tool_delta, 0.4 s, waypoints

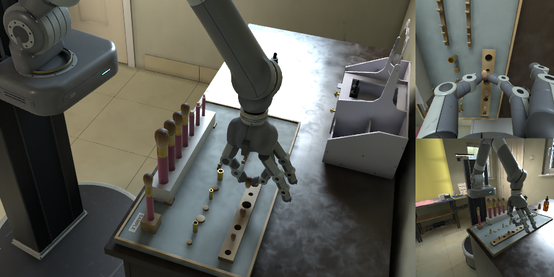R 125 788 806, 3 100 -1, 94 -3 -33, 10, tips 0 -17 174, 30 100 174, 0 16 177, -30 99 175. Base. Camera 865, 2 64 77, 100 -3 0

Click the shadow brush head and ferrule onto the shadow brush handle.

R527430483500500500491t500537477i500494502m500442455r500496501
